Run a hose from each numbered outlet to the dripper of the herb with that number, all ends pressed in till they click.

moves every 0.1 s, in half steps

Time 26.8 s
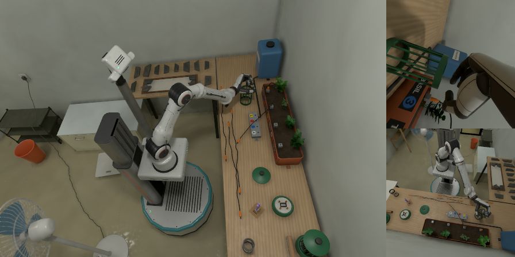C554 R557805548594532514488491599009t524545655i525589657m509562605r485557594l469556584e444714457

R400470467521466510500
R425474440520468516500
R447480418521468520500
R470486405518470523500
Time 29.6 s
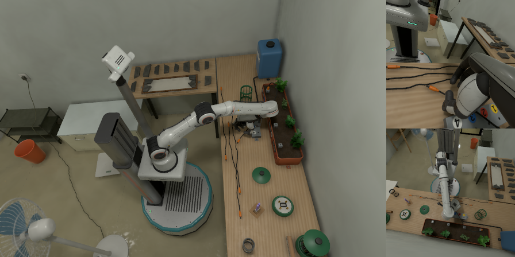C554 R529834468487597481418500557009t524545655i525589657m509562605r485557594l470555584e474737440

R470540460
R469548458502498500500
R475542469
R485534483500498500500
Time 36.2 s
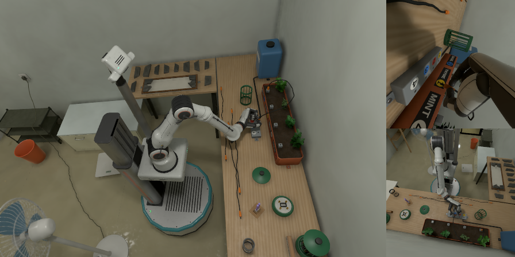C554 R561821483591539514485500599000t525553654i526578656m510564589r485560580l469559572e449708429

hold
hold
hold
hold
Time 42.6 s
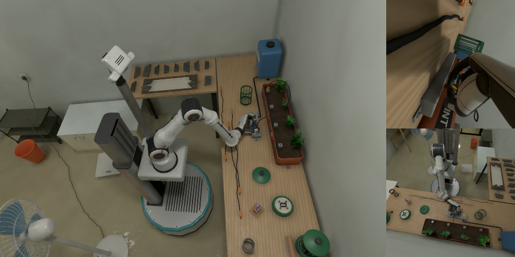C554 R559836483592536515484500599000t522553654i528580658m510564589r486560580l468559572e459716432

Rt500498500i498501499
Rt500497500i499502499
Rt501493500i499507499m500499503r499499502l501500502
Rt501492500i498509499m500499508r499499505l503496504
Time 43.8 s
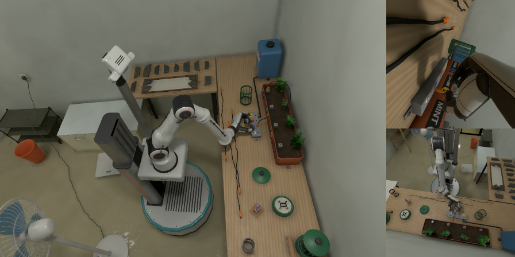C554 R549829482592537513486500599009t524545654i525589656m509562604r486557593l469556584e448707431

R449440516516540513500
R458454531519544518500
R462464542523544520500
R468476547527542523500
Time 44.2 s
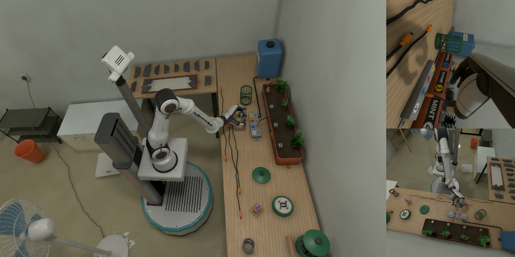C554 R538818487587548490518486597009t524545654i525589656m509562605r486557594l469556585e430699435

R470486546530540525500
R474492542532540528500
R477496541531538530500
R479500537531534530500
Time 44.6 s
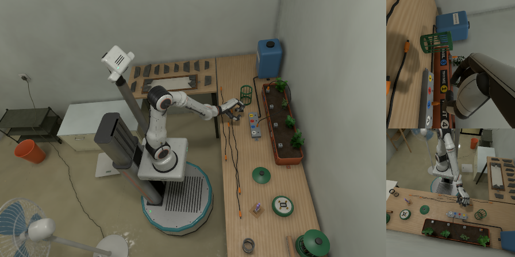C554 R533817495573566480547474584009t524545654i525589656m509562605r486557594l469556585e423697439

R480502535533536530500
R482506531532534528500
R483508530532532528500
R483510528533532530500
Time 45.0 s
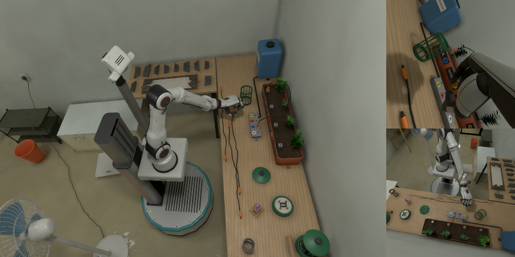C554 R527820503550585483573469561009t524545654i525589656m509562605r486557594l469556585e422698441

R485510526535532530500
R485514526535532530500
R486516524533532530500
R483522526533532532500
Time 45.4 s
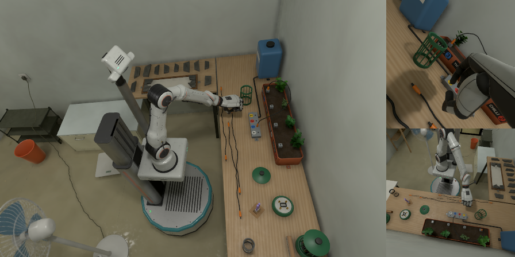C554 R522824511523597500593478528009t524545654i525589656m509562605r486557594l469556585e423699443

R484526524531530532500
R486526520528528527500
R489526514525524522500
R492522511517518517500
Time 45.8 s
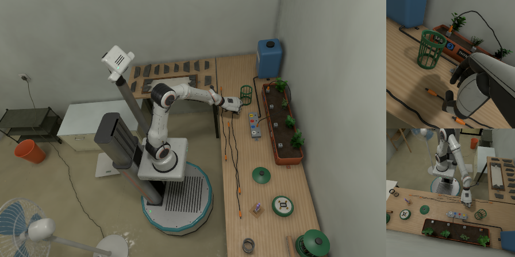C554 R518831517504598518600495504009t524545654i525589656m509562605r486557594l469556585e427700445

R493518507510512512500
R495510503505506505500
hold
hold
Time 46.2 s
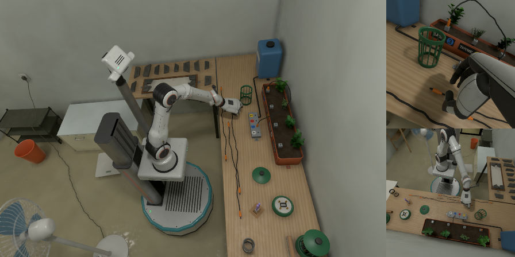C554 R517833518500597523600500498009t524545654i525589656m509562605r486557594l469556585e428701447

R500500500
R500518512
R498540526
R497550528
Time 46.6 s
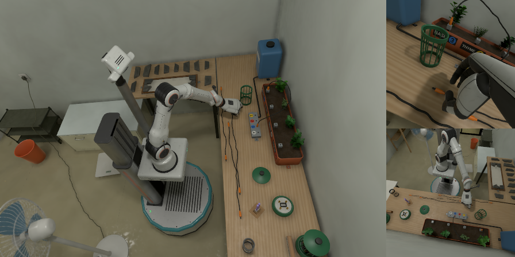C554 R518836520500597523600500499009t524545654i525589656m509562605r486557594l469556585e431704450

R498548524502500500500
R500536512
R498526502
R498516498
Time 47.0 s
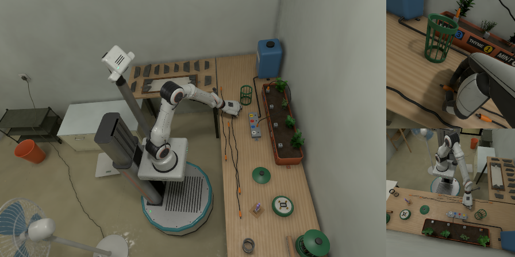C554 R517847525500597524600500499009t524545654i525589656m509562605r486557594l469556585e435708456

R498512498
hold
hold
hold
Rt500504500i500495500
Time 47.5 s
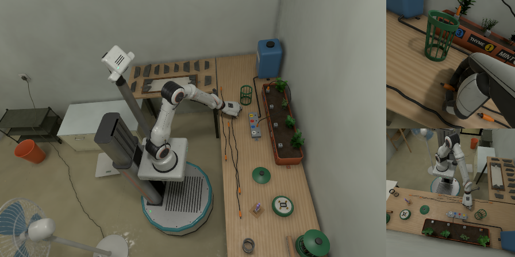C554 R517848525500597524600500499009t524545654i525589656m509562605r486557594l469556585e436709456

hold
Rt500504500i500495500
Rt500503500i500495500
Ri500495500
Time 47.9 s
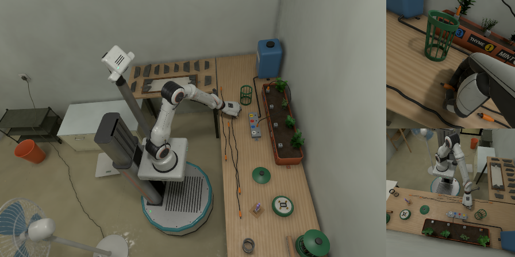C554 R517848524500597524600500499002t524549654i525584657m509562605r486557594l469556585e436709456

Rt500503500i500495500
Rt500503500i500498500
Rt501503498i501496497l501500499
Rt502513493i503487492m500500496r500501496l501500497
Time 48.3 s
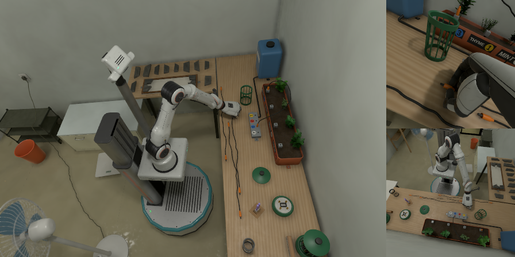C554 R517848524500597524600500499000t524551654i526581657m509562605r486557594l470556585e436709456

Rt503521488i504478486r500500496l501501496
R500494500t503523487i504478486m500500495r500500496l501501496
R500486498t504524488i504478487m500500495r500500496l501501496
R498476498i503478487r500500496
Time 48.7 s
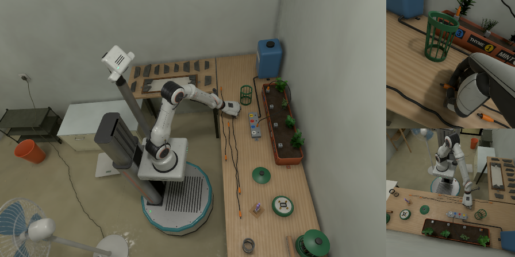C554 R518847525500597524600500499000t524553653i527578655m509562599r486557588l470557580e436708456

R498468498m500500496r500501496l500501497
R498472500m500500496r500501496l500501497
hold
Rt505524487m500500496r499501496l500501497
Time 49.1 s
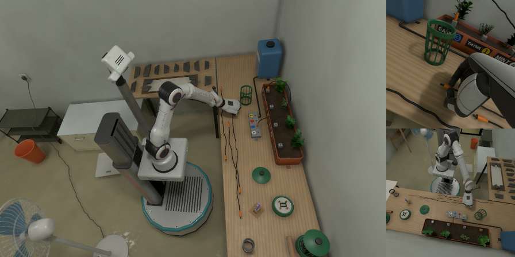C554 R517842525500597524600500499000t524553654i526578656m509562594r486558584l470558576e433706454

hold
Rm500501497r499501497l500501497
R503490496496496497500
R507480495491490490500m500502498r500502499
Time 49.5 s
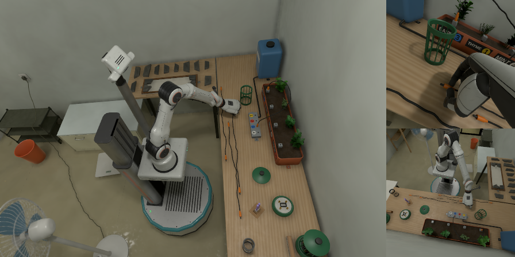C554 R518842524501597523600499500000t524553654i526578656m509563590r486559580l469559573e433706454

R513468494487482483500
R517464493483476479500
R520458491478470474500
R522460490473466469500
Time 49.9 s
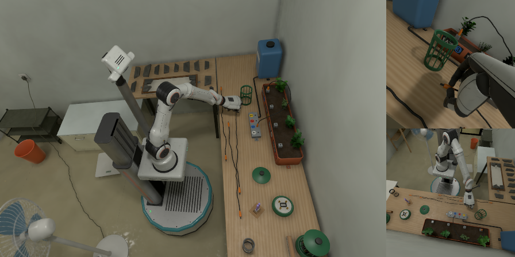C554 R522836523511599513598488515000t524553654i526578656m509564589r486560580l469559572e431704451

R524462492471464469500
R526466490471464467500
R526470488471466469500
R526474488471466469500
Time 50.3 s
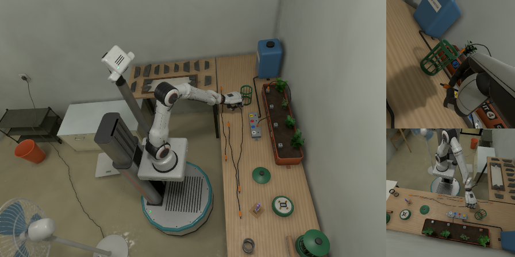C554 R529827520535593495582471549000t524553654i526578656m509564589r486560580l469559572e429703450

R529476487471466469500
R531480487469466468500
R531484487469466468500
R533488483469466468500
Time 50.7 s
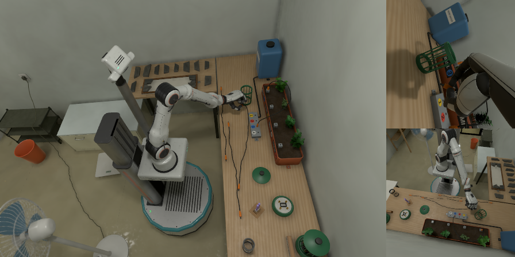C554 R538822517559580486558470575000t524553654i526578656m509564589r486560580l469559572e431703449

R536490482469466468500
R538492482471466471500
R542494481471466471500
R546498478471466469500
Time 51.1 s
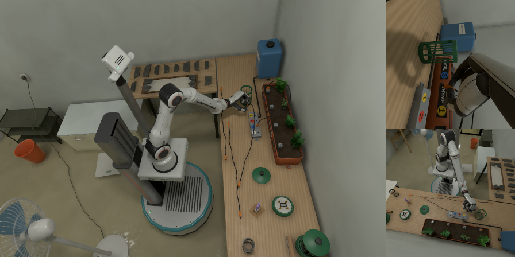C554 R547820513579560487530480593000t524553654i526578656m509564589r486560580l469559572e436705447

R549502476471468471500
R547504476474472475500
R540508479481476481500
R531510483486482485500
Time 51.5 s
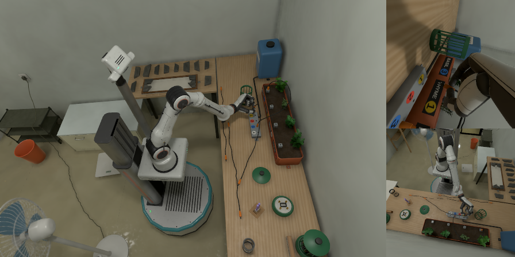C554 R557820509590543494509495599000t524553654i526578656m509564589r486560580l469559572e444709446

R520508489491490492500
R507502495
hold
hold
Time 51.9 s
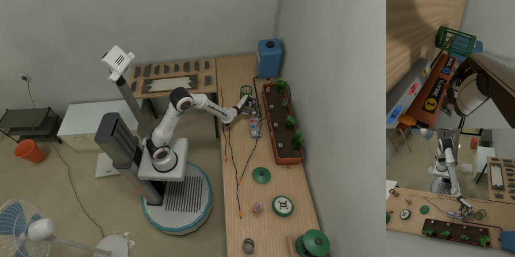C554 R561821508592539498502500600000t524553654i526578656m509564589r486560580l469559572e447710445

hold
R498518500500500498500
R498538500
R498544498503500496500
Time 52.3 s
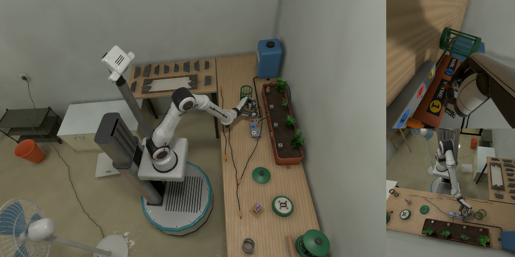C554 R561827508592538498502500600000t524553654i526578656m509564589r486560580l469559572e449713447

R500536498
R498528498
R498518500
R496510499
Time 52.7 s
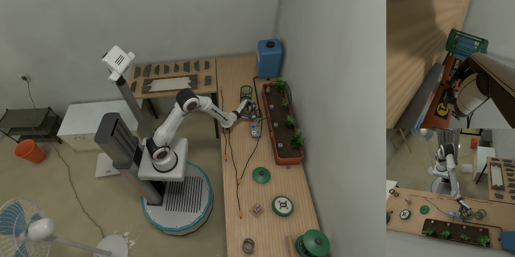C554 R561833508593537499502499600000t524553654i526578656m509564589r486560580l469559572e454717449

R496508497
R496504497
R494502497
R490504498
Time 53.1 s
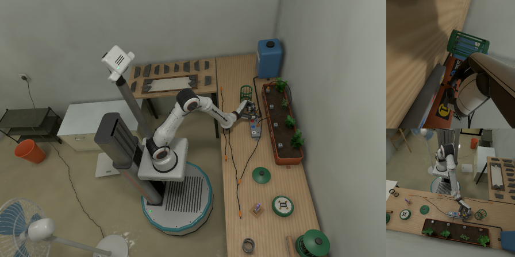C554 R561833508593537499502499600000t524553654i526578656m509564589r486560580l469559572e454717449

R490504498
R489506496
R489506496t506524485r500501499
hold
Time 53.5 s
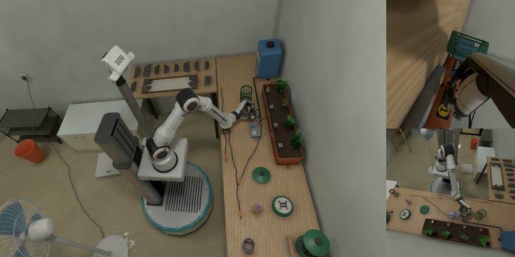C554 R560833508593536499502498600000t523553654i526578656m509564589r486561579l469559572e454717449

hold
R492506497
hold
R492512497
R493516495
R493520495
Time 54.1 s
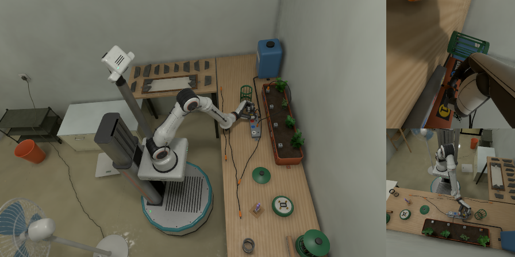C554 R560834508593536499502498600000t524553654i526578656m509564589r486561579l469559572e454718450

R493520495
R493524493
R493528493
R493530491t505523487i505477485
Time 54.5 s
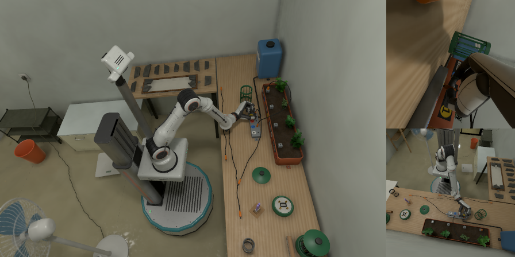C554 R560835508593536499501498600000t522553654i526579656m509564589r486561579l469559572e455719450

R493532491
hold
hold
hold
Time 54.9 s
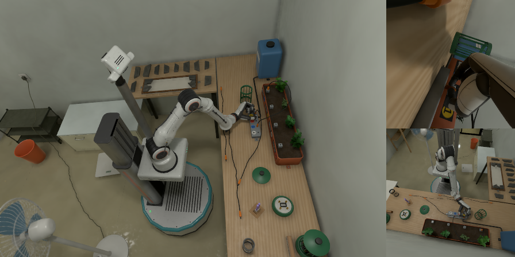C554 R560837508593536499501498600000t521553654i526579656m509564589r486561579l469559572e456720450

R495514493
R495508495
R494502497
R494496497
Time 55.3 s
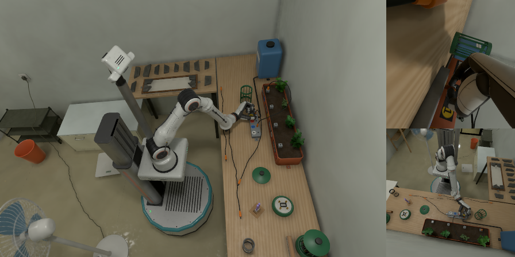C554 R560836508593537499502498600000t522553654i526579657m509564589r486561579l469559572e455719450

hold
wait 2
R496496497
hold
hold
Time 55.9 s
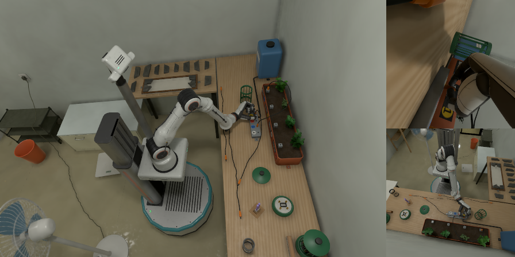C554 R560836508593537499502499600000t523553654i526579657m509564589r486561579l469559572e455719450

hold
Rt502512494i502488493
Rt499500500i500499500
Rt500499500i500501500
R496496497t500498500i500502500
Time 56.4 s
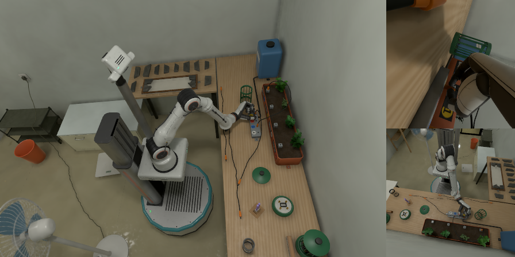C554 R559836508593537499502499600000t522552654i526580657m509564589r486561579l469559572e455719450

R498496498t500498499i500502499
Rt500497500i500502500
Rt501493500i499508499m500498506r500498505l501498505
Rt501495501i499507500m500499508l500498505
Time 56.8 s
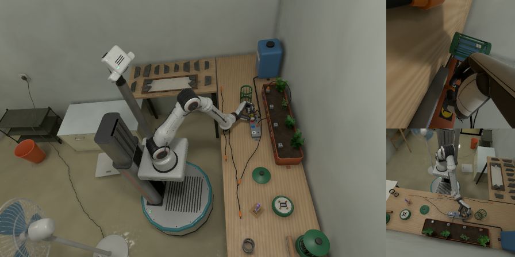C554 R559836508593537499502499600006t523547654i525586656m509563592r486560582l469558575e455718450

Rt501497500m500499508r500498510l501497508
Rt501499500m500500509r500498507l500499505
R486494498t501500500m500499508r499500505l500500504
R466484498m500500503r500500503l500500502
